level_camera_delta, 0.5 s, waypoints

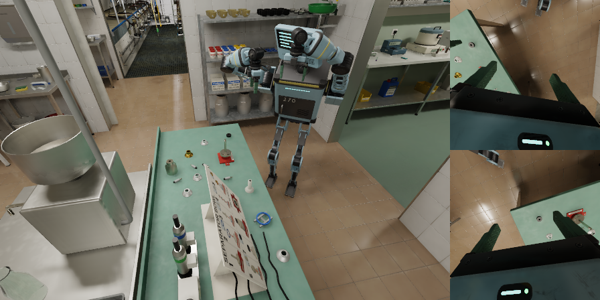R 172 557 1339, -2 100 -4, 10 -4 -99, 110. L 367 441 1200, 0 100 0, 91 0 -42, 110. Base. Camera 875, -2 62 78, 100 2 0

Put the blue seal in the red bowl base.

R500500500 L500500500 B554507462
